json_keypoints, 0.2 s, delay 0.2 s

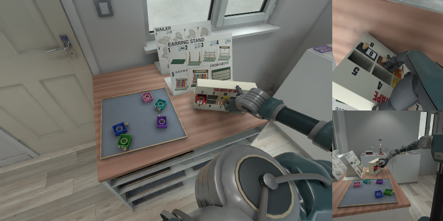R 185 -682 935, 54 -82 -17, -9 14 -99, 82, tips 14 -3 124, 23 94 126, 6 93 126, -10 40 66, -22 39 59. Base. Head -50 48. Camera 99 -63 1421, 43 -51 -74, -77 -64 0
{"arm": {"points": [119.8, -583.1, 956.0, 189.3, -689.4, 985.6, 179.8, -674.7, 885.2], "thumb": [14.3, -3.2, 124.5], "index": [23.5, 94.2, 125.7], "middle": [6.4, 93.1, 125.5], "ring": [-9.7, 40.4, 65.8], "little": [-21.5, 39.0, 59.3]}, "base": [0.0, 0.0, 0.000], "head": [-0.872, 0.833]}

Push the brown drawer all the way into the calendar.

{"arm": {"points": [116.8, -580.9, 956.6, 184.8, -686.5, 978.5, 176.9, -674.0, 893.5], "thumb": [14.3, 18.2, 126.5], "index": [23.5, 99.3, 125.7], "middle": [6.3, 100.7, 125.6], "ring": [-9.7, 40.4, 65.3], "little": [-21.0, 38.9, 59.0]}, "base": [0.1, -0.1, 0.000]}
